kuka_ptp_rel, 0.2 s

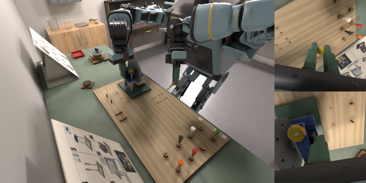R joints 130 10 -98 68 -78 89 -33, 587 -37 135, 0 0 -100, 100 1 0, 0. L joints 153 33 -115 121 92 -91 44, 466 205 170, 28 37 -89, 54 70 46, 14. Torso joints 382. Base. Camera 856 522 522, -41 -65 -64, -83 55 -3

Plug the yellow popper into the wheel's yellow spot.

L: PTP_REL {A1 -0.59, A2 -6.05, A3 2.78, A4 3.23, A5 -2.78, A6 3.44, A7 18.83}
L: GRIP(0.4)
